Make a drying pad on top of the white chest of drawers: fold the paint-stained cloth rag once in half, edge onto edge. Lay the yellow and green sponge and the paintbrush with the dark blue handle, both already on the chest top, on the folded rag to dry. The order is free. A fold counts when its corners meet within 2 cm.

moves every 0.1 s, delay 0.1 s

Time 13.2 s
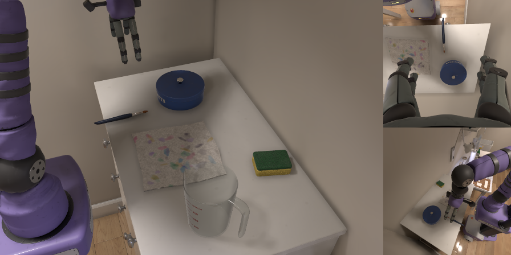C543 R457637480500600500467500594126t518426647i518574647m482574647r482426647e421562406

hold
R501504497t500506500i500494500m500494500r500506500
R502511493500501500500t500512500i500489500m500489500r500511500
R503518489i500489500m500489500r500511500
R504523485500501500500t500509499i500489499m500489499r500511499
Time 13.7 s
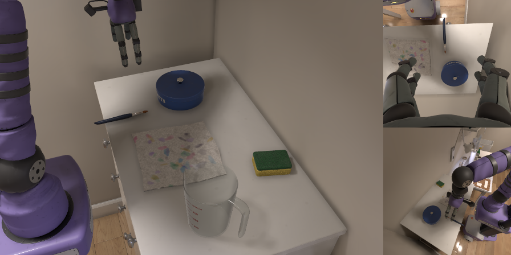C543 R457641478500600500467500594115t518435647i518566647m482566647r482434647e421562406

R506529481500502500500t500506500i500489500m500489500r500511500
R507534478500502500500t500506500i500489500m500489500r500511500
R507537476500502500500t500506500i500488500m500488500r500512500
R507538476500502500500t500506500i500489500m500489500r500511500
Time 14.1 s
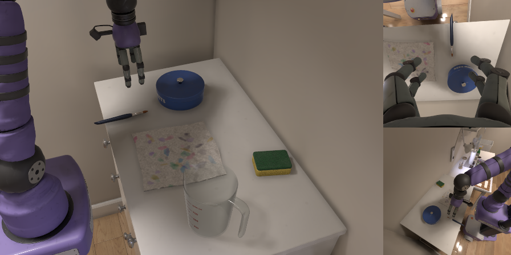C543 R460654470500600500470500595094t518443647i518553647m482553647r482447647e421561403

R507537476500502500500t500507500i500489500m500489500r500511500
R507537476500502500500t500508500i500488500m500488500r500512500
R507534477500502500500t500509500i500488500m500488500r500512500
R507529479t500509500i500488500m500488500r500512500
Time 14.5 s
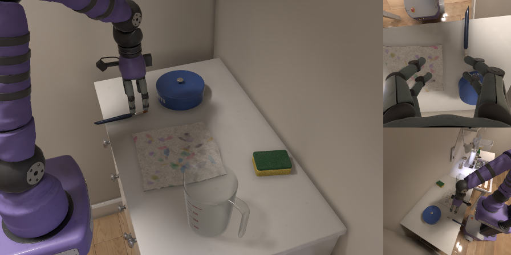C543 R463671459500600500473500596072t518452647i518540647m482540647r482461647e423561403

R506522481500501499500t500509500i500488500m500488500r500512500
R504515484t500510500i500488500m500488500r500512500
R502509489t500512500i500494500m500494500r500506500
Rt500512500i500494500m500494500r500506500
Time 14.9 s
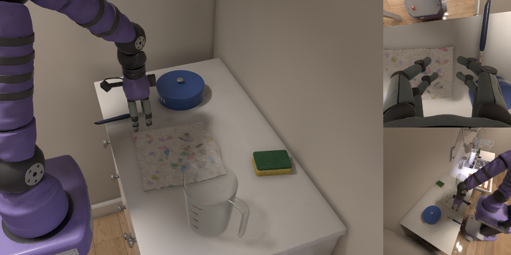C543 R466680452500600500474500597046t518464647i518526647m482526647r482474647e426562404

Rt500512500i500497500m500497500r500503500
Rt500503499i500492498m500492498r500508498
Rt500501500i500499500m500499500r500501500
R500504500t500502499i500498499m500498499r500502499
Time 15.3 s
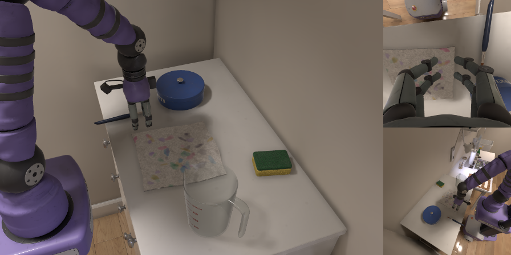C543 R466681451500600500474500597030t518475646i518520646m482520646r482480646e426562404

R498512500499499500500t500511497i500489496m500489496r500511496
R497521500t500502500i500502500m500502500r500498500
R497527500499499500500t500501500i500498500m500498500r500502500
R498526500t500497502i500507503m500507503r500493503
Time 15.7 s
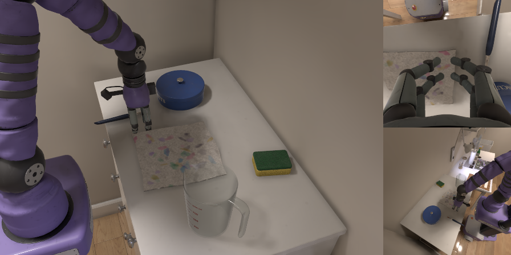C543 R465687451500600499473501596020t518480645i518516645m482516645r482484645e428563408

R499521500500499500500
R500514499i500504501m500504501r500496501
R500508499
R500504500
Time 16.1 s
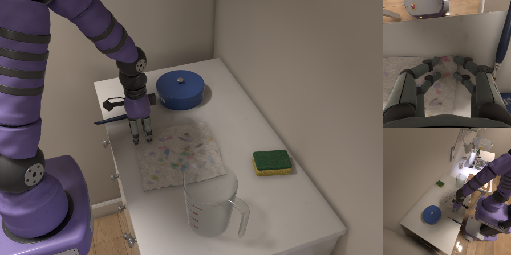C543 R465695451500600499472501596026t518478647i518521646m482521646r482479647e432566414

hold
Rr500498500
Ri500502500m500502500
Ri500502501m500502501r500499501
R500503499t500505500i500497501m500497501r500504501
R500502498
Rt500505500i500496500m500496500r500505500
